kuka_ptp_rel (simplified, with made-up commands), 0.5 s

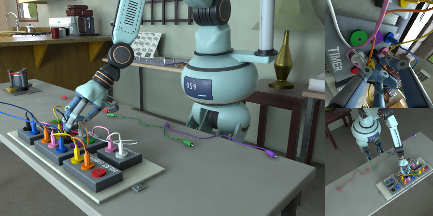R joints -4 49 102 36 -22 -17, 625 -3 785, 63 -17 -76, 72 -24 65, 16, tips 0 28 103, 9 4 144, -8 4 145. Torso joints 271. Base. Camera 977 730 1068, -67 -68 -28, -71 70 -1

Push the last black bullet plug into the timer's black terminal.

PTP_REL {A1 0.00, A2 0.93, A3 -0.30, A4 -0.88, A5 -0.51, A6 0.95}
GRIP(1.7)
